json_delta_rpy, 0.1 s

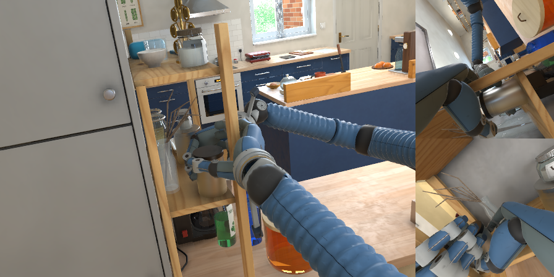R 599 -592 56, 30 88 -38, 95 -32 -1, 45, tips 27 24 198, 27 120 200, 11 69 110, -18 66 97. L 596 -575 122, 58 -81 -7, 80 59 -9, 101, tips 26 -12 198, 37 -138 200, 7 -138 200, -22 -139 194. Camera 761 302 480, -17 -92 -34, -96 23 -13

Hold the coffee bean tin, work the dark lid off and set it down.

{"right": {"grip": 0.20, "middle": {"middle_x": 0.0, "middle_y": 0.0, "middle_z": -1.7}, "ring": {"ring_x": 0.0, "ring_y": 0.4, "ring_z": -1.6}}, "left": {"position": {"x": 0.1, "y": 0.6, "z": 0.3}, "grip": 0.66}}
